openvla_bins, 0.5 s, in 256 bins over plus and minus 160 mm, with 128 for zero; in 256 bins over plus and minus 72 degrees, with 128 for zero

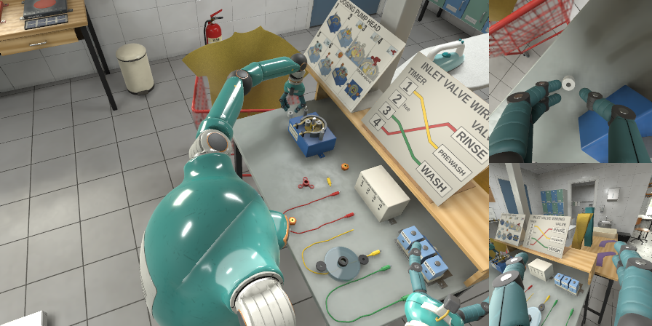R 396 205 638, 67 -52 53, 75 47 -47, 126, tips 0 -75 146, 12 74 147, -12 74 147. L 213 -246 1522, 0 65 76, 90 34 -29, 27, tips 0 22 145, 12 -22 147, -12 -22 146. Base. Camera 1050, -1 -65 -76

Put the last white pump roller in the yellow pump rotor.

128 128 128 128 128 128 255 128 128 128 128 128 128 128 128 128 126 140 142 128 128 128 54 128 128 128 128 128 128 128 128 128 128 128 128
